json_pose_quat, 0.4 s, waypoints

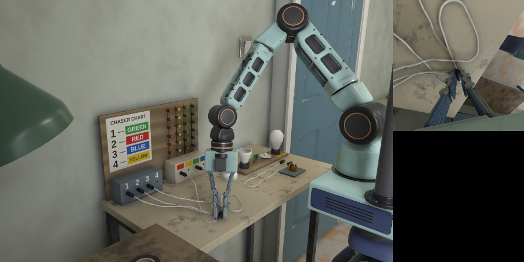R 308 283 25, -12 14 -98, -78 -62 0, 12. Base. Camera -283 953 523, 69 -67 -27, -70 -72 -1
{"arm": {"position": [0.308, 0.283, 0.025], "rotation": [0.040, -0.896, 0.434, 0.084], "gripper": 0.012}, "base": [0.000, 0.000, 0.000]}

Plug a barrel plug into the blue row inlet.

{"arm": {"position": [0.382, 0.292, 0.126], "rotation": [0.055, -0.792, 0.603, 0.074], "gripper": 0.000}}
